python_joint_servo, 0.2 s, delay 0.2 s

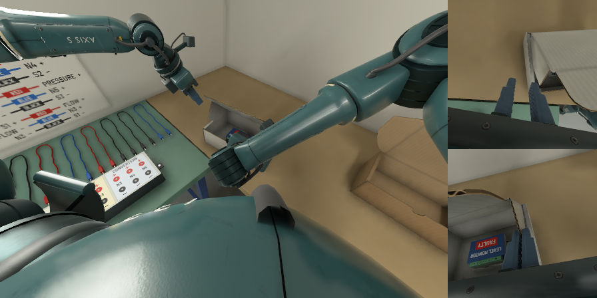R joints 105 -5 -119 117 -125 107 149, 418 -23 117, 81 -33 -48, -40 -92 -5, 2. L joints 118 56 -117 107 -80 57 9, 509 214 174, 34 -28 -90, -64 -77 0, 22. Torso joints 398. Base. Head 14 52. Camera 103 19 459, 60 15 -78, 24 -97 0
right.servo_j([1.837, -0.090, -2.079, 2.042, -2.184, 1.864, 2.603])
right.gripper.move(0.002)
left.servo_j([2.067, 0.976, -2.045, 1.874, -1.394, 0.990, 0.150])
left.gripper.move(0.022)
torso.move(0.398)
base.move(0.000, 0.000, 0.000)
head.move(0.242, 0.900)

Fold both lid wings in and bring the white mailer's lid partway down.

right.servo_j([1.835, -0.087, -2.079, 2.041, -2.185, 1.860, 2.604])
right.gripper.move(0.003)
left.servo_j([2.057, 0.792, -1.872, 1.569, -1.105, 1.441, -0.668])
